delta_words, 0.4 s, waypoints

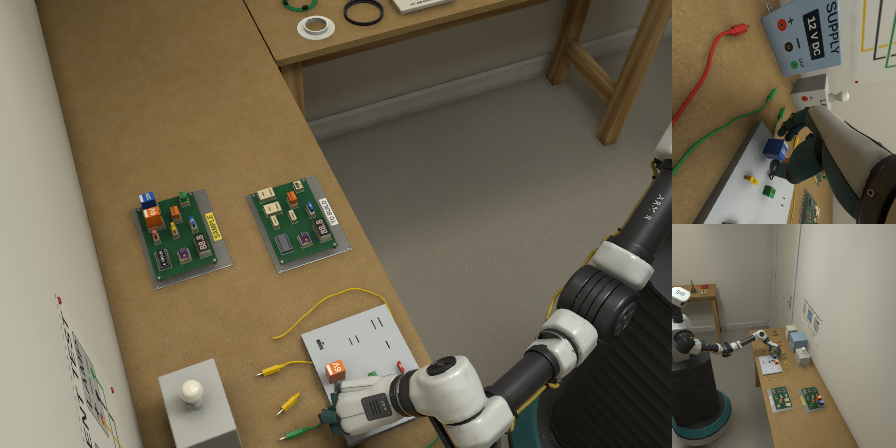R 18 1095 465, -21 85 49, -92 0 -38, 39, tips 15 20 124, 24 74 126, 6 74 125, -10 40 66, -22 39 59. Base. Camera 1140, -1 80 60, 100 1 0

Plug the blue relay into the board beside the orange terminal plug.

R down 2 tipaway 0 close 7t500504500i500494500m500495500r500500500l500500500 B500500500
